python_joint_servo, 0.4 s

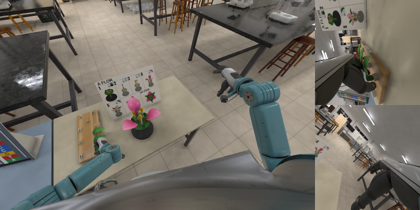R joints -7 27 20 131 20 -62 13, 442 -400 1146, 47 -9 -88, 87 -15 47, 96, tips 15 -12 123, 21 106 124, 4 106 125. L joints 18 19 -64 65 -33 -81 63, 379 305 807, -6 75 -66, -99 -13 -5, 15, tips 15 -25 124, 16 -68 125, 6 -43 74. Torso joints 488. Base. Head -13 53. Camera 95 -17 1537, 58 -13 -80, -23 -97 0
right.servo_j([-0.117, 0.468, 0.342, 2.284, 0.346, -1.089, 0.233])
right.gripper.move(0.096)
right.move_thumb(0.015, -0.012, 0.123)
right.move_index(0.021, 0.106, 0.124)
right.move_middle(0.004, 0.106, 0.125)
left.servo_j([0.318, 0.329, -1.122, 1.127, -0.571, -1.420, 1.093])
left.gripper.move(0.015)
left.move_thumb(0.015, -0.025, 0.124)
left.move_index(0.016, -0.068, 0.125)
left.move_middle(0.006, -0.043, 0.074)
torso.move(0.488)
base.move(0.000, 0.000, 0.000)
head.move(-0.228, 0.932)

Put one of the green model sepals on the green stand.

left.servo_j([0.317, 0.330, -1.122, 1.129, -0.571, -1.419, 1.093])
left.gripper.move(0.009)
left.move_thumb(0.015, -0.030, 0.124)
left.move_index(0.016, -0.064, 0.125)
left.move_middle(0.006, -0.044, 0.074)
